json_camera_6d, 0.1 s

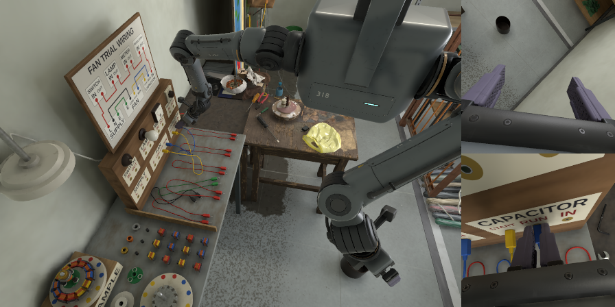R -278 -153 1383, -66 41 63, 23 -69 69, 12. L 347 259 620, 56 53 64, 38 53 -76, 94. Camera 1040, -4 -65 -76
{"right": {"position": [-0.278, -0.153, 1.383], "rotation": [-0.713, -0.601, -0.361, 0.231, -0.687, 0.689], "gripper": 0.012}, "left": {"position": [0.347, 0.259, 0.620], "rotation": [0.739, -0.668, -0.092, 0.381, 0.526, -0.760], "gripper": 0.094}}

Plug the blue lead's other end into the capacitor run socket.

{"right": {"position": [-0.278, -0.153, 1.383], "rotation": [-0.703, -0.608, -0.368, 0.230, -0.685, 0.692], "gripper": 0.027}, "left": {"position": [0.347, 0.259, 0.620], "rotation": [0.738, -0.669, -0.091, 0.382, 0.525, -0.760], "gripper": 0.094}}
